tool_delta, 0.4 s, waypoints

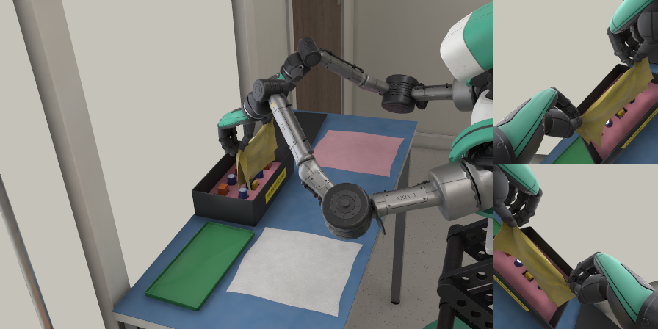R 3 656 1419, -8 100 1, -98 -8 18, 0, tips 15 44 122, 24 53 125, 3 50 124, -13 48 122, -27 49 110. L -71 654 1251, -8 100 5, 77 9 -63, 0, tips 17 -44 123, 17 -57 126, 4 -50 123, -12 -48 122, -27 -50 109. Base. Camera 849, -4 49 87, 100 8 0

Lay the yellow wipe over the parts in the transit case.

R500499554498500500500t503522488i496485493m501495497r500501500l500501500 L500502554502501501501t502477488i503519492m501503498r500500500l500500500 B500500500
